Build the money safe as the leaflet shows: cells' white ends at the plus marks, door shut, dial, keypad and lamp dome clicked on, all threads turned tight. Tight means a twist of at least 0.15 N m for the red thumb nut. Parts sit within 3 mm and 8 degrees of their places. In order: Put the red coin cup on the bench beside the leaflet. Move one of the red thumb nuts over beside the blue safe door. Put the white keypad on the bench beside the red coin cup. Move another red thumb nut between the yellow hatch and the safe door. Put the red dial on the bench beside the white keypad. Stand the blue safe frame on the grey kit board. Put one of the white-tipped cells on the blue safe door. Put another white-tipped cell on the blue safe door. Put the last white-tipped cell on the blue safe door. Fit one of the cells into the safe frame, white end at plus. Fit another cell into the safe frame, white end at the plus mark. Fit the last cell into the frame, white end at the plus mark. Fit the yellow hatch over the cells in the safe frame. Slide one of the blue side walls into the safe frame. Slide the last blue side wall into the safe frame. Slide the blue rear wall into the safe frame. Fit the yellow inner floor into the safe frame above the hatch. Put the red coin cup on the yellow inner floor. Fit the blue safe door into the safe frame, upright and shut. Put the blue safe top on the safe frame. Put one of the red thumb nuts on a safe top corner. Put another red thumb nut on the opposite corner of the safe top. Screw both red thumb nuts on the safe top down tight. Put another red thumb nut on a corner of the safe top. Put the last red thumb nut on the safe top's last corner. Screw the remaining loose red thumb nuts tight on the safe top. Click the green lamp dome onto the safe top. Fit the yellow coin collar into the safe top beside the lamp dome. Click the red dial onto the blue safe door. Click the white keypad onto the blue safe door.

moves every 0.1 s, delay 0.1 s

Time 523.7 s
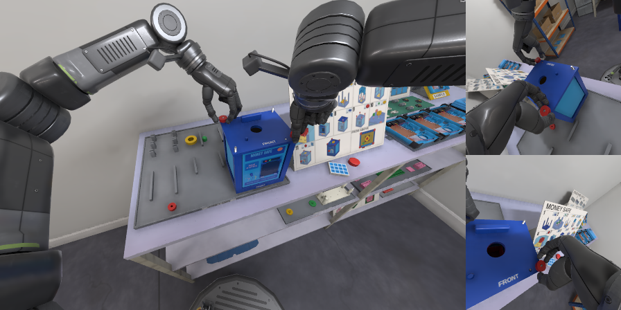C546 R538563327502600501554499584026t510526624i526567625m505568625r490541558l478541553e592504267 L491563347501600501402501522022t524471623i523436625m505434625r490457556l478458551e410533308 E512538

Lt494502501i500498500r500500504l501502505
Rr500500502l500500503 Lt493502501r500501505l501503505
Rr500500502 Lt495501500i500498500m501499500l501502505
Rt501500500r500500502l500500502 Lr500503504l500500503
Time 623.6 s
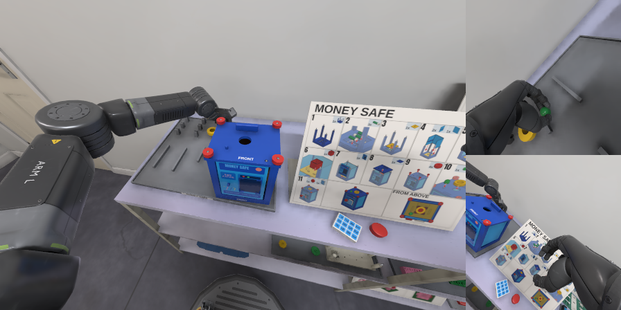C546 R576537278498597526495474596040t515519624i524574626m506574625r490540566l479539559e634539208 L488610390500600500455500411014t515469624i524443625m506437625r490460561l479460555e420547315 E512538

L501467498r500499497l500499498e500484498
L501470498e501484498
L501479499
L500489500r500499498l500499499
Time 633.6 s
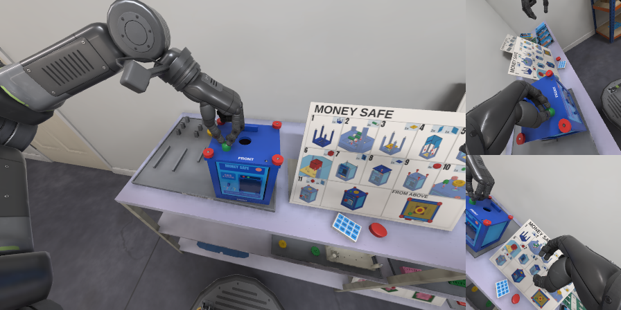C546 R576537279498597526495474596040t515519624i524574626m506574625r490540566l479539559e634540208 L494559320502600500400502501000t515461624i524445626m506446625r490460566l479461560e398534302 E512538

L497513499t501484494i498508497m500506497r500500498l500500498
L497515499t501490496i499504498m500503499r500500497
Lt501493498i500501500m500502500l500500498
L497514499
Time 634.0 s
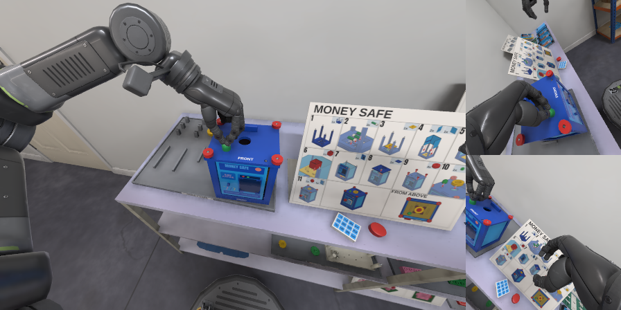C546 R576537279498597526495474596040t515519624i524574626m506574625r490540566l479539559e634540209 L494560320503600501400503500000t515459624i523449625m506447624r490460564l478461558e398534302 E512538

L497510499t501493498
L497506499
L497502499
L497498499
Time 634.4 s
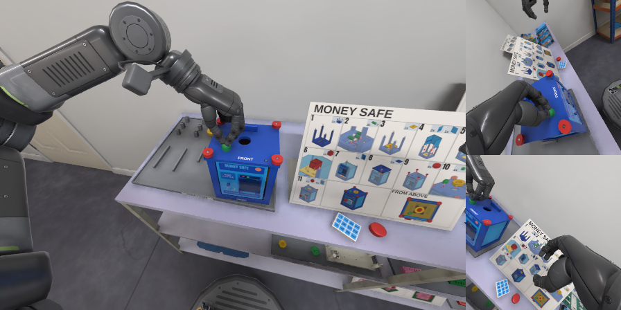C546 R576537279498597526495474596040t515519624i524574626m506574625r490540566l479539559e634540208 L494559320502600500400502501000t515459624i523449625m506447624r490460563l478461557e398534302 E512538

L497494499
L497491499t500494498i499503499m500504499
L499491499t501493498m500504499r500499499l501499499
Lt501491497i499504499
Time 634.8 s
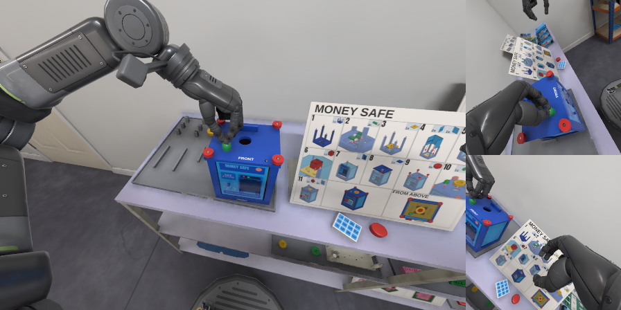C546 R576537279498597526495474596040t515519624i524574626m506574625r490540566l479539559e634540208 L494557319501600499400501501000t515457624i523448625m506448625r490460563l478461557e398533302 E512538

L500498500t501490496i499505498m499505498
L499499500t501489496i499506498r500500499
Lt501488495m499506497l500500499
Lt501487495i499507497
Lt501495498i499503499m501502499r500500497l500500498
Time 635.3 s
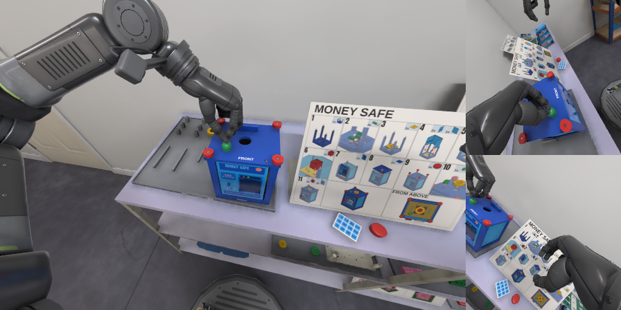C546 R576537279498597526495474596040t515519624i524574626m506574625r490540566l479539559e634540208 L494557319501600499400501501000t515456624i524449625m505450624r490459562l479460556e398533302 E512538

Lt500498500i500501500m501500500l500500498
Lr499499498
L500500500t500497499
Lt500496498i499502499m500502499r500499501l500500501
Lr500500501
Lt500496499
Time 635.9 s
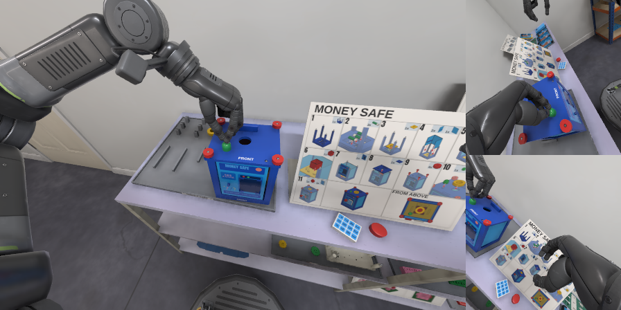C546 R576537279498597526495474596040t515519624i524574626m506574625r490540566l479539559e634540208 L494557320501600499400501501000t515457624i524449625m507449625r490458560l478460554e399533302 E512538

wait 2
L501494517500494498500t500497499m500501500r500500501
L503489535499488496500t500499500i500500499m500499500r500500502l501500502e507496503
L504488547499485495500t500507500i501492500m500493500l500500503e509496505
L503490548499485495500t500503500i500497500m500497500r500500502e509497505
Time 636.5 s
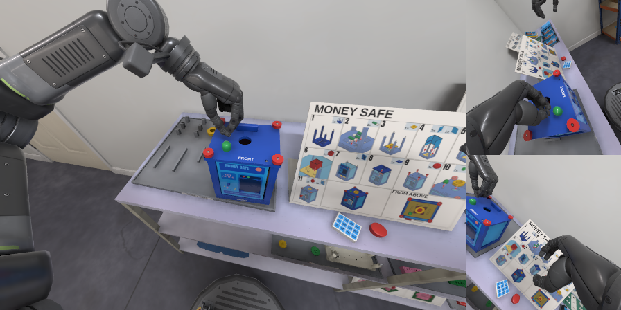C546 R576537279498597526495474596040t515519624i524574626m506574625r490540566l479539559e634540208 L495555326504600499400504493000t515458624i524448625m507448625r490459561l478460555e400532303 E512538

L501495548499484496500t500508500i500493500m500493500r500500502e509500506
L498500548499484497500t500503500i500498500m500498500r500500502l500500501e509501506
L496506547499484497500t500508500i500493500m500493500r500500502e509502506
L493510547500484498500t500503500i500498500m500498500l501500501
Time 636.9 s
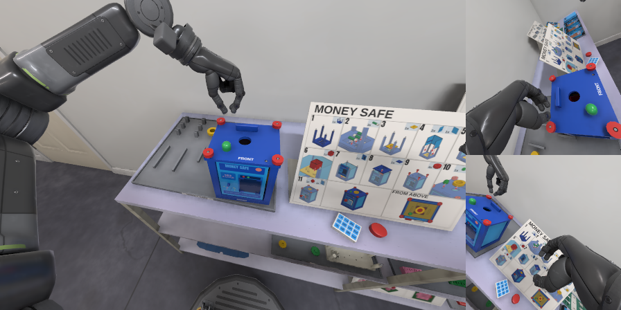C546 R576537279498597526495474596040t515519624i524574626m506574625r490540566l479539559e634540208 L496553345509600498404508473007t515464624i524442625m507442625r490459564l478460558e404532305 E512538

L491515545500484499500t500507500i500493500m500493500r500501501
L489520542500485500500t500502500i500498500m500498500r500501501l501501501
L487523540500486501500t500507500i500493500m500493500
L486526538500486501500t500502500i500498500m500498500
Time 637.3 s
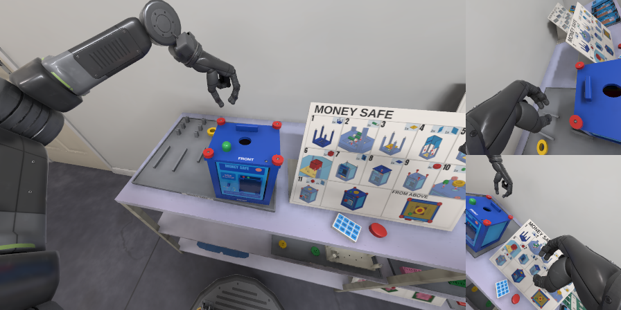C546 R576537279498597526495474596040t515519624i524574626m506574625r490540566l479539559e634540208 L493559363511599499412509453019t515470624i524436625m507436625r490460565l479460559e407534308 E512538

L484528535500487502500t500507500i500493500m500493500e505506504
L483531532500487502500t500502500i500498500m500498500
L482532530500488503500t500507500i500493500m500493500
L482535528500489503500t500503500i500498500m500498500
